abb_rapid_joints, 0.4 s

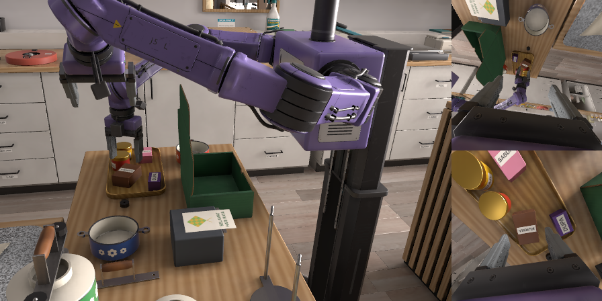R joints 96 20 69 73 -53 -88 9, 580 -88 88, 0 0 -100, -92 40 0, 73. L joints 107 49 94 67 -13 -117 -24, 580 250 372, 0 -59 -81, 100 1 0, 94. Torso joints 747. Base. Camera 477 998 603, -16 -89 -42, -99 16 3
T_ROB_R: MoveAbsJ [96.4,19.6,68.9,72.7,-52.5,-88.1,9.4], vmax, fine, tool0;
T_ROB_R: g_MoveTo 73.0;
T_ROB_L: MoveAbsJ [107.1,49.0,93.7,66.8,-12.8,-117.0,-24.1], vmax, fine, tool0;
T_ROB_L: g_MoveTo 94.0;
Set_torso [747.2];
Set_base [0.0,0.0,0.0];

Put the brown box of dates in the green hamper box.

T_ROB_R: MoveAbsJ [90.5,18.0,68.8,69.4,-57.8,-83.6,7.3], vmax, fine, tool0;
T_ROB_L: MoveAbsJ [107.0,49.1,93.7,66.9,-12.9,-116.9,-24.1], vmax, fine, tool0;
